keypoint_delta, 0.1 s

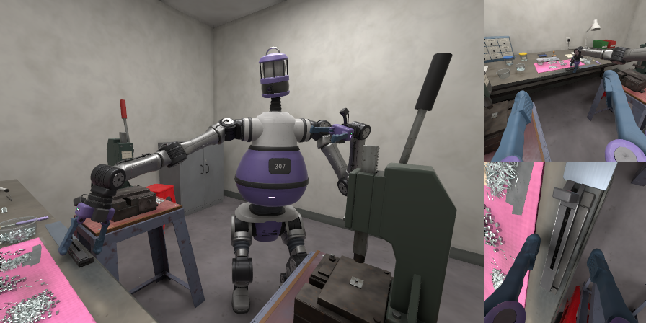R -449 343 567, -25 91 -32, 56 41 72, 69. L 316 20 854, -90 7 -44, -44 -27 86, 100. Camera 1107, 0 16 99, 100 -1 0

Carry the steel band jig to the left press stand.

R502510503500500499499500499 L500500500
